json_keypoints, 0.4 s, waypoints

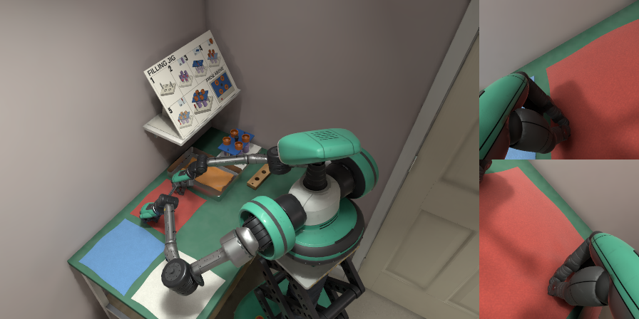R 598 218 18, -2 5 -100, 78 63 2, 0, tips 14 41 126, 17 50 125, 7 45 63, -10 43 56, -22 42 51. L 537 386 16, 3 -3 -100, -84 -54 -1, 0, tips 14 -39 124, 17 -49 125, 6 -45 62, -10 -43 56, -22 -42 51. Base. Camera -395 659 1273, 56 -44 -70, -61 -79 1
{"right": {"points": [600.0, 211.3, 137.5, 589.8, 211.5, 17.5, 605.4, 224.1, 17.9], "thumb": [14.1, 40.8, 125.7], "index": [16.8, 50.1, 125.2], "middle": [6.6, 44.6, 62.9], "ring": [-10.0, 43.3, 55.6], "little": [-21.7, 41.5, 51.0]}, "left": {"points": [533.8, 389.4, 136.4, 528.9, 380.8, 16.4, 545.7, 391.7, 16.6], "thumb": [14.2, -38.9, 124.4], "index": [17.0, -48.9, 124.8], "middle": [6.2, -45.2, 62.5], "ring": [-9.9, -43.2, 55.6], "little": [-21.8, -41.6, 50.9]}, "base": [0.0, 0.0, 0.000]}

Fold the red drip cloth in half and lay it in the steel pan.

{"right": {"points": [600.7, 212.1, 149.2, 590.6, 212.3, 29.2, 606.2, 224.9, 29.6], "thumb": [15.7, 55.5, 121.0], "index": [19.0, 37.2, 119.9], "middle": [6.6, 43.9, 63.4], "ring": [-9.7, 42.9, 55.8], "little": [-21.3, 41.3, 51.3]}, "left": {"points": [533.9, 389.5, 147.5, 529.2, 380.8, 27.5, 546.0, 391.7, 27.8], "thumb": [15.6, -49.4, 121.1], "index": [18.1, -41.8, 122.1], "middle": [6.2, -45.3, 62.4], "ring": [-10.0, -43.5, 55.5], "little": [-21.4, -41.6, 50.8]}, "base": [0.0, 0.1, 0.000]}
